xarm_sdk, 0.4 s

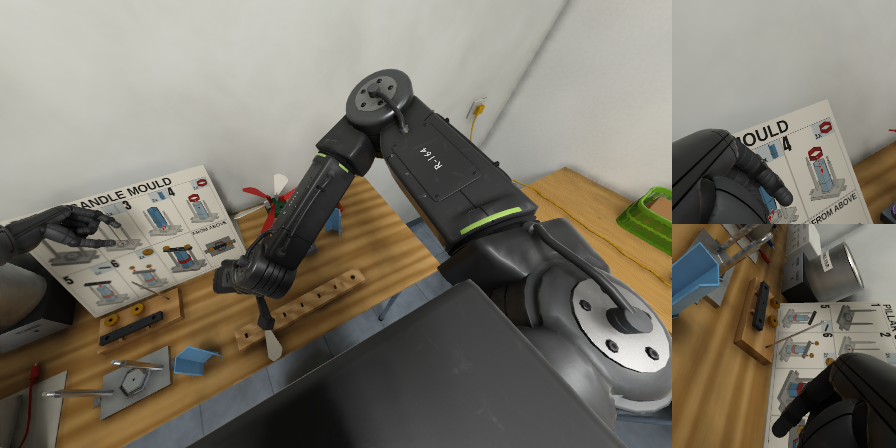R 381 67 169, 31 -11 -94, 43 90 4, 8, tips 12 25 105, 13 54 105, 6 37 62, -8 34 56, -18 32 50. L 536 243 293, -6 -57 -82, -98 21 -7, 16, tips 13 -19 105, 13 -60 106, 5 -36 62, -9 -33 56, -18 -33 50. Base. Head -27 54. Camera 119 -32 654, 53 -28 -81, -46 -89 0
right.set_servo_cartesian([380.6, 67.0, 169.3, 177.8, 19.2, 153.8])
right.set_gripper_position(85)
right.move_thumb(12.2, 24.7, 104.8)
right.move_index(13.0, 53.7, 105.2)
right.move_middle(5.6, 37.1, 62.2)
right.move_ring(-8.1, 33.9, 55.5)
right.move_little(-18.1, 32.3, 50.2)
left.set_servo_cartesian([535.9, 243.5, 292.9, -174.9, -34.8, -105.0])
left.set_gripper_position(172)
left.move_thumb(13.1, -19.3, 104.7)
left.move_index(12.8, -60.1, 105.6)
left.move_middle(5.2, -36.3, 62.4)
left.move_ring(-8.6, -33.4, 55.8)
left.move_little(-18.4, -32.5, 50.4)
base.move(0.0, 0.0, 0.0)
head.move(-27.5, 53.5)

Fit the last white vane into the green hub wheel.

right.set_servo_cartesian([320.6, 65.0, 122.4, 179.3, 21.3, 175.1])
right.set_gripper_position(84)
right.move_thumb(12.4, 24.7, 104.7)
right.move_index(12.9, 53.9, 105.2)
right.move_middle(5.6, 37.0, 62.2)
right.move_ring(-8.1, 34.0, 55.5)
right.move_little(-17.9, 32.3, 50.3)
left.set_servo_cartesian([536.1, 243.3, 292.8, -174.9, -34.7, -105.0])
left.set_gripper_position(170)
left.move_thumb(13.7, -18.8, 104.7)
left.move_index(12.4, -59.0, 105.6)
left.move_middle(4.8, -36.2, 62.0)
left.move_ring(-8.6, -33.4, 55.7)
left.move_little(-18.2, -32.5, 50.5)
base.move(0.0, 0.2, 0.0)
